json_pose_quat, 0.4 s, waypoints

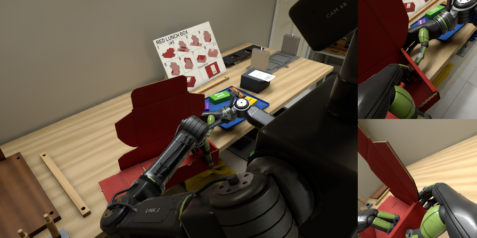R 491 -131 855, -22 93 -31, 97 24 1, 61, tips 12 6 124, 21 82 126, 4 81 125, -12 77 122, -28 79 109. L 391 -83 839, -22 -22 -95, -90 41 11, 85, tips 14 3 124, 23 -96 125, 3 -98 125, -12 -98 122, -28 -97 106. Base. Camera -58 435 1482, 61 -54 -58, -68 -73 -3
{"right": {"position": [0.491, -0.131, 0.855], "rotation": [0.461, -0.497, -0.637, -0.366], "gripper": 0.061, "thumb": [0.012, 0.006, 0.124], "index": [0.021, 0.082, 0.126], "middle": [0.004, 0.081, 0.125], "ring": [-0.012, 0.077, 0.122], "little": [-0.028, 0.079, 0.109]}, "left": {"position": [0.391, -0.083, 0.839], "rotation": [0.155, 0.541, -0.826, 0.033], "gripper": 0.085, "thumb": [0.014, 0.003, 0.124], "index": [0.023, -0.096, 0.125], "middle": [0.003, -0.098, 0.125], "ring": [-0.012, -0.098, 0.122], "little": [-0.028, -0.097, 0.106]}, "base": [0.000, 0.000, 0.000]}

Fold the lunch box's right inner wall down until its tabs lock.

{"right": {"position": [0.504, -0.114, 0.853], "rotation": [0.482, -0.456, -0.668, -0.338], "gripper": 0.046, "thumb": [0.015, 0.012, 0.124], "index": [0.021, 0.081, 0.126]}, "left": {"position": [0.399, -0.090, 0.841], "rotation": [0.159, 0.585, -0.794, 0.048], "gripper": 0.088, "thumb": [0.014, 0.002, 0.125], "index": [0.031, -0.105, 0.123], "middle": [0.004, -0.098, 0.125], "little": [-0.028, -0.099, 0.106]}}
